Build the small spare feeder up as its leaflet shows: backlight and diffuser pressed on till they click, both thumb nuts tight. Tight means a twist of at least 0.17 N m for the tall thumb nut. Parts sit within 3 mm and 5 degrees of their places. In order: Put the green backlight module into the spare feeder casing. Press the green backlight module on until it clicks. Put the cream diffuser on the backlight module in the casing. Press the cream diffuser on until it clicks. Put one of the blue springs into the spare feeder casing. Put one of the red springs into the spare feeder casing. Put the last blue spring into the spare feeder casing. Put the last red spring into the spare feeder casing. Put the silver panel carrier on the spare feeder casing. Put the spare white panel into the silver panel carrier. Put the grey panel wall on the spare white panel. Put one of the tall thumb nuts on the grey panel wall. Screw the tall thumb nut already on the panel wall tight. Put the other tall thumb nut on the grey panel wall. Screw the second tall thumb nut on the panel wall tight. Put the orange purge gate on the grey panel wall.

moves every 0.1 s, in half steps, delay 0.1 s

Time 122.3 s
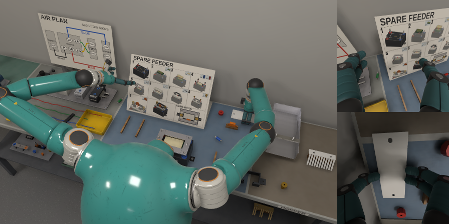C549 R595794489501600504468504405049t500465633i512531631m488531631e583725414 L442734508552557563578500437118t500568646i512433647m488433647e348688433

Rt500507497
R502502501
R502500501
R500498500t500509497i500493498m500493498 L500500500
R500496500
R500494500t500510497
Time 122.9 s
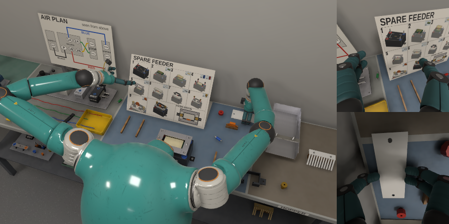C549 R595794489501600503468503405049t500465632i512531631m488531631e583725414 L442734508552557563578500437118t500568646i512433647m488433647e348688433

R500490500
R500484500
R500478500
R500472500
R498470499
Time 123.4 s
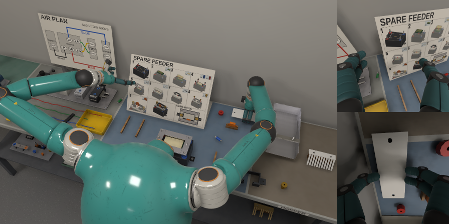C549 R595790489501600503468504405049t500465632i512531631m488531631e584723414 L442734508552557563578500437118t500568646i512433647m488433647e348688433

R500480500
R501492498
hold
R500500500
R499498502 Lt500496500i500504500m500504500
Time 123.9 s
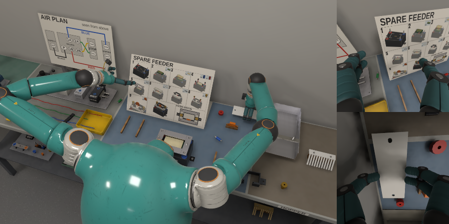C549 R595786489501600503468503405049t500465632i512531631m488531631e585721414 L442734508552557563578500437118t500568646i512433647m488433647e348688433

R498478499 Lt500488500i500512500m500512500
R495458496
R476450482 Lt500491500i500511500m500511500
R451454462 Lt500495500i500511500m500511500
R435462448 Lt500496500i500512500m500512500
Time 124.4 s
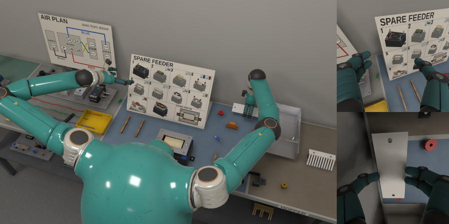C549 R593779488501600503468504405049t500465632i512531631m488531631e587717411 L442734508552557563578500437095t500557646i512445647m488445647e348688433

R426470441 Lt500495499i500511500m500511500
R421476439 Lt500493499i500512500m500512500
R417478436 Lt500492500i500512500m500512500
R417480436 Lt500491500i500512500m500512500
R417480438 Lt500491500i500511500m500511500
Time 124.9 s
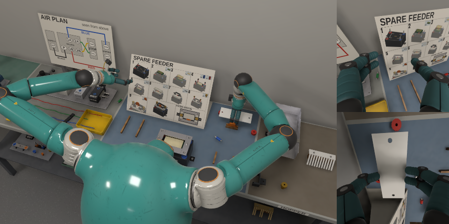C549 R573770472502600504468504405049t500465632i512531631m488531631e596712400 L442734508552557563577500437069t500548645i512462647m488462647e348688433

R416478440e506482487 Lt500491500i500505500m500505500
R416478440 Lt500489500i500504500m500504500
R415476444 Lt500488500
R412476447 Lt500495499i500507499m500506499
R410474453 Lt500498500i500501500m500501500
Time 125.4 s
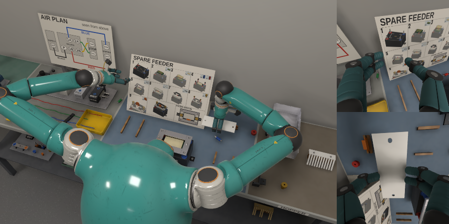C549 R550764456502600504468504405049t500465632i512531631m488531631e597708397 L442734508552557563578500437044t500533646i512472647m488472647e348688433

R409474457 Lt500494499i500504499m500504499
R409472463 Lt500486497i500508498m500508498
R406470466 Lt500499500i500499500m500500499
R405470470500500500500 Lt500503501i500496501m500496501
R404472472
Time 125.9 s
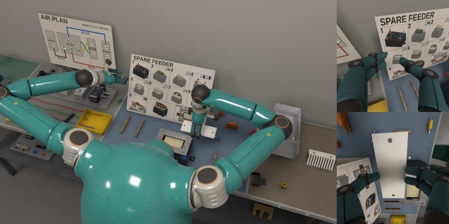C549 R526757445502600504468504405049t500465632i512531631m488531631e590705408 L442734508552557563578500437027t500522644i512479645m488479645e348688433

R405480474 Lt500502501
R411490476
R433514481e449496541
R461534490
R485540495
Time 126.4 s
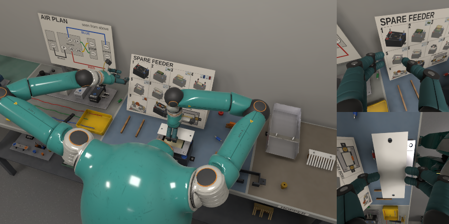C549 R502754438502600504468504405049t500465632i512531631m488531631e574702423 L442734508552557563578500437038t500528646i512473647m488473647e348688433

R496530499
R500518500
hold
hold
R500500500
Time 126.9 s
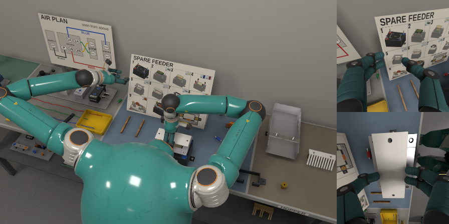C549 R500760438501600504468504405049t500465632i512531631m488531631e572705424 L442734508552557563578500437038t500528646i512473647m488473647e348688433

R500502500
R499508497
R497512497
R499512497503502499500
R500510500
R500508500500500500500
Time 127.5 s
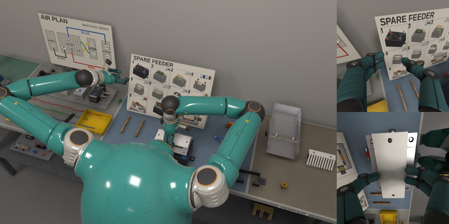C549 R500762438502600505467505406049t500465632i512531631m488531631e572706424 L442734508552557563578500437038t500528646i512473647m488473647e348688433

R500508500
R500508500
R500508500
hold
hold
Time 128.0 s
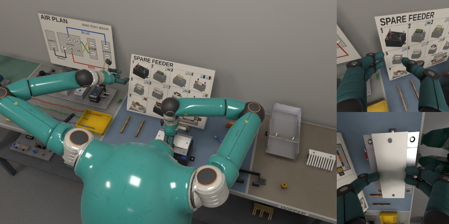C549 R500765438502600504467505406049t500465632i512531631m488531631e572708424 L442734508552557563578500437038t500528646i512473647m488473647e348688433

hold
R500510500
R500518500
R501514498
hold
R500502500
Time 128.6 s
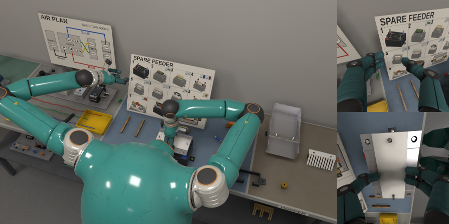C549 R500767437502600505467505406049t500465632i512531631m488531631e572710424 L442734508552557563578500437038t500528646i512473647m488473647e348688433

hold
Rt500508498i500495499m500494499 L497502501
Rt500503500i500498500m500498500 L481508507
R500500500t500499501i500501500m500501500 L462516513
Rt500497503i500502502m500502502 L443522520
R500500500t500496505i500504504m500504504 L430530524
R500498500t500495507i500505506m500505506 L420534527
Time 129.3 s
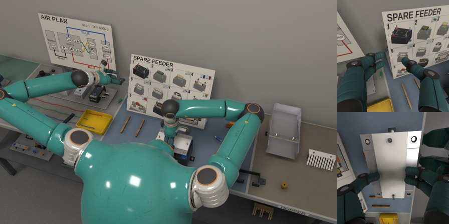C549 R500767437502600505467505406052t500463634i512532632m488532632e572709424 L432738511552557563578500437038t500528646i512473647m488473647e345688427

R500496500t500487511i500512514m500512514 L415536530
R500494500t500482509i500519512m500519512 L418536529
R500494500t500474506i500526510m500527510 L425534527
R499494496t500482501i500535503m500536503 L438526523
R501488496i500532499m500532499 L453516517
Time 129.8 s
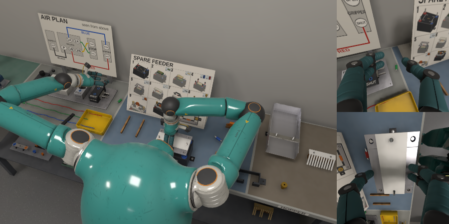C549 R499764438501600504467504406083t500445646i512545646m488545646e572708424 L413746518552557564578500437038t500528646i512473647m488473647e344687422

R500474500t500497499i500512498m500512498 L476506509
R500464500i500497500m500496500
R500464500t500501500i500492501m500491501
R499466502i500494501 L500500500
R500480500m500497500
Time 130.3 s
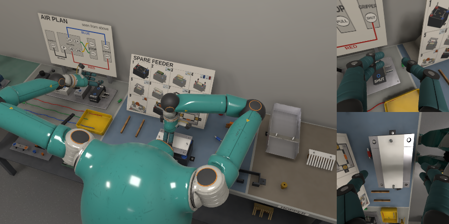C549 R499757437502600505467505406115t500435645i512567646m488567646e572703424 L406749520551557564578500437038t500528646i512473647m488473647e343688422

Ri500498500
hold
hold
B499501500
B493501500
B480500500
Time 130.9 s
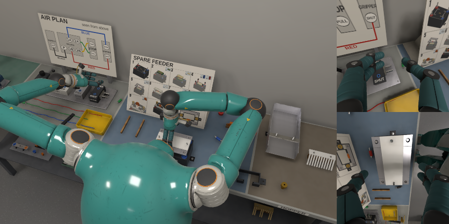C549 R499755437502600505467505406111t500435646i512564647m488564647e571702423 L406749520551557564578500437038t500528646i512473647m488473647e343688421

B466500500
B454501500
B445501500
B439501500
B439501500
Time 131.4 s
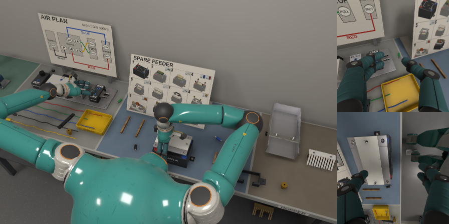C549 R493755420502600504467505406111t500435646i512564647m488564647e565702406 L399749502551557564578500437038t500528646i512473647m488473647e336688404

B442501500
B449501500
B458501500
B470501500
B484500500
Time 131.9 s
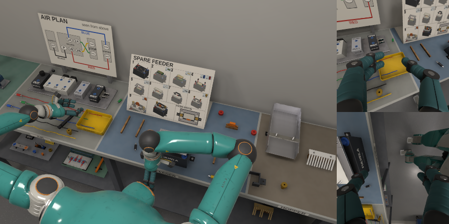C549 R482754391502600505467505406111t500435646i512564647m488564647e554702378 L389748474551557564578500437038t500528646i512473647m488473647e326688376

hold
hold
hold
hold
hold
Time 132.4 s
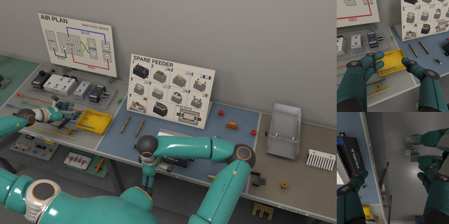C549 R481755389502600504467505406111t500435646i512564647m488564647e553702375 L388749472551557564578500437038t500528646i512473647m488473647e325688373

hold
hold
hold
R516504501499492496500
R535508503499482491500
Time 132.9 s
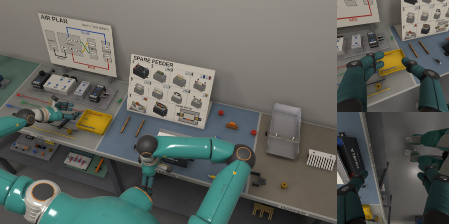C549 R481755388502600505467505406111t500435646i512564647m488564647e553702375 L388749471551557564578500437038t500528646i512473647m488473647e324688372

R553512506500474487500
R565516508500468485500
R571518508499464483500
R575520507498462480500
R577520508498462480500
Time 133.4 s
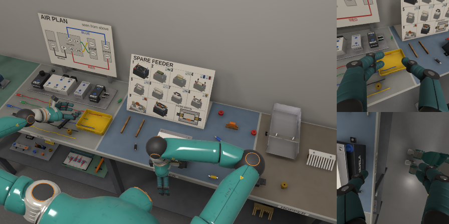C549 R495758390512599506492507401111t500435646i512564647m488564647e560703369 L388749471551557564578500437038t500528646i512473647m488473647e324688372

R577520508500460479500
R577518508500460479500
R577520508500460481500
R577520508502460482500
R579520508504460480500
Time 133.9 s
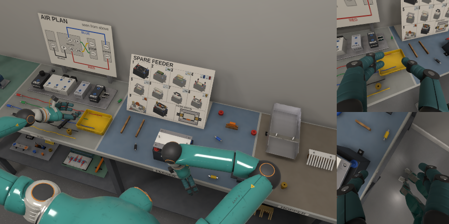C549 R516763392527596512530504405112t500435646i512564647m488564647e570704359 L388749471551557564578500437038t500528646i512473647m488473647e324688372

R580520506506460481500
R580520506507460483500
R580520506509462484500e542494421
R580520506511462485500e537492415
R577520508513460485500e533494408
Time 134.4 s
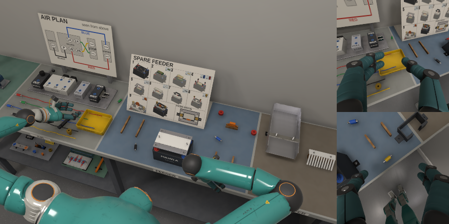C549 R541769394535588531565501424112t500435646i512564647m488564647e584703337 L388749471552557564578500437038t500528646i512473647m488473647e324688372

R580522506513460485500
R580520506513460485500
R580522506514462488500
R580520506514462488500
R578520506515462486500
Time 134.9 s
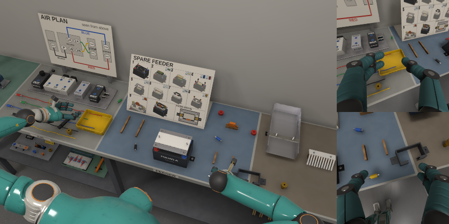C549 R562775397531579553588498453112t500435646i512564647m488564647e589701311 L388749471552557564578500437038t500528646i512473647m488473647e324688372

R570518505514464488500
R560516502511470491500
R547510502509478492500
R533508502506484495500
R516504503
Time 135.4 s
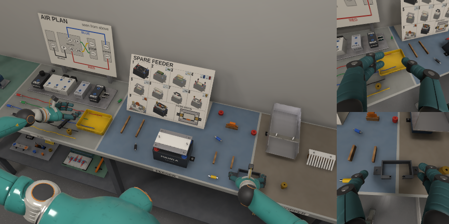C549 R577778398522571567597492477112t500435646i512564647m488564647e589699299 L388749471551557564578500437038t500528646i512473647m488473647e324688372

hold
R500500500
R500500500501500498500
hold
R500500500500500500500
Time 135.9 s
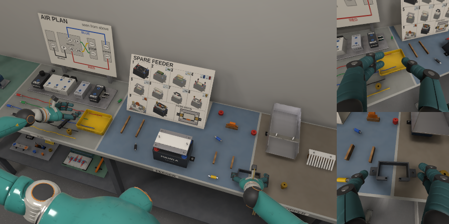C549 R579779398520570569598491480112t500435646i512564647m488564647e588699298 L388749471551557564578500437038t500528646i512473647m488473647e324688372

hold
R500502500
R503512505
R507524511502500501500
R507534511
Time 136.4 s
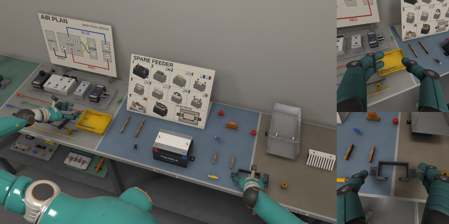C549 R580780399520569569598491480112t500435646i512564647m488564647e589701300 L387749471551557564578500437038t500528646i512473647m488473647e324688372

R506538508
R503532505501500498500
R501522503
R499512502
hold
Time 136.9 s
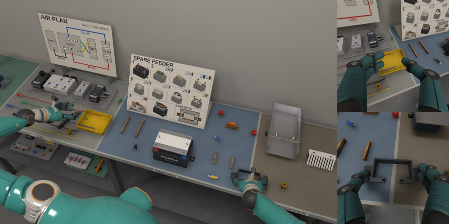C549 R581788401521569570598491480112t500435646i512564647m488564647e590705303 L388749471551557564578500437038t500528646i512473647m488473647e324688372

R500502500
hold
Rt500503500i500496500m500496500
Rt500511500i500488500m500488500
Ri500488500m500488500
Rt500510500i500490500m500490500
Rt500507500m500501500
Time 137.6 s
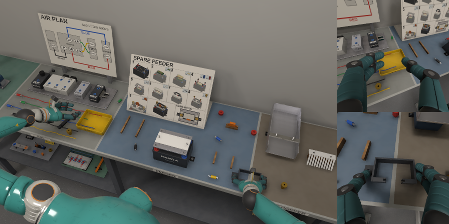C549 R581788401520569570598491480096t500442645i512554647m488556646e590706303 L387749471551557564578500437038t500528646i512473647m488473647e324688372

Rt500500501m500496501
Rt500508502i500490500m500487501
Rt500518501i500483500m500477500
Rt500524499i500481499m500476499
Rt500525498i500482498m500472498
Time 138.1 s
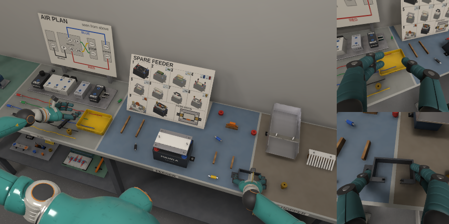C549 R581788401520569570598491480085t500446647i512543647m488554647e590706303 L387749471551557564578500437038t500528646i512473647m488473647e324688372

R502500501t500523498i500491498m500473498
R502496501t500518499i500499500m500476499
R502492501t500511500i500506501m500480500
R499484502t500506500i500510501m500482500
R500478500t500503500i500510501m500485500
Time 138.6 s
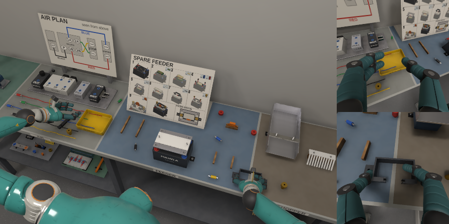C549 R581788401521569570598491480076t500449646i512530646m488556646e590705303 L388749471551557564578500437038t500528646i512473647m488473647e324688372

R500470500t500501500i500508501m500487501
R500468500t500502500i500506500m500489500
R500478500t500502500i500505500m500490501
Rt500502500i500504500m500492500 L500500500
Ri500503500m500493500
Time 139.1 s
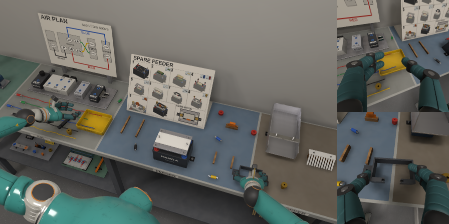C549 R581781401521569570598491480086t500444645i512542646m488553646e589701300 L387749471551557564578500437038t500528646i512473647m488473647e324688372

Rm500494500
Rt500502501i500502500
hold
R500486500
R500464500
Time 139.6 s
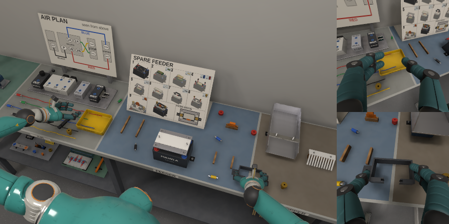C549 R581781401521569570598491480089t500442645i512544647m488552646e589701300 L388749471551557564578500437038t500528646i512473647m488473647e324688372

R492440504t500503500
R478424510
R456424520500502500500t500504500
R428440530i500499500e501490538
R411456537t500505501e503498564
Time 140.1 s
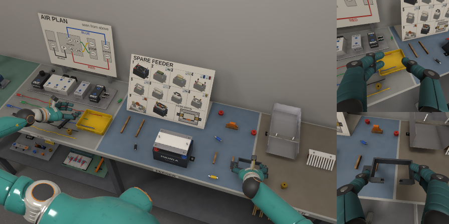C549 R574764404521569570597491479089t500443645i512545647m488552646e588696301 L388749471551557564578500437038t500528646i512473647m488473647e324688372

R405464541
R399476542500502500500t500504501
R401472542
R401476540503502499500t500503500
R401476542e473508613
